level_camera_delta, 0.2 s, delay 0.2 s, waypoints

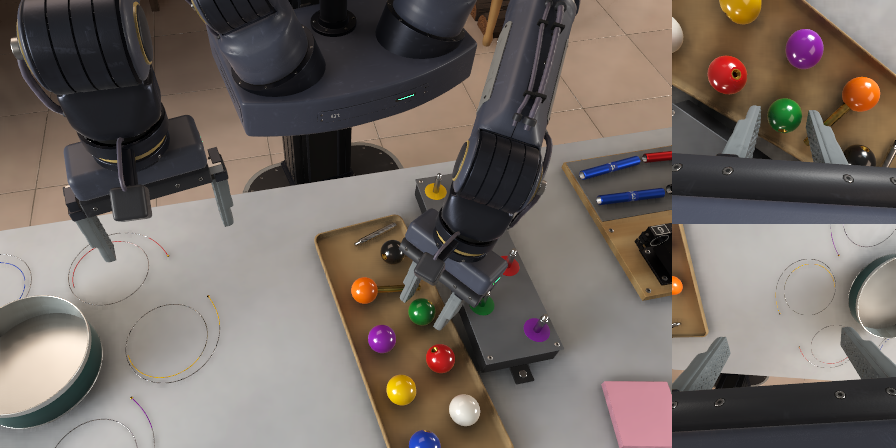R -173 455 335, 0 100 0, -93 0 -37, 110. L 113 628 343, -21 97 -14, -73 -6 69, 45. Camera 664, 0 80 60, 100 0 0

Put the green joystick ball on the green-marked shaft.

R501500500500500500500 L498510499500500499500
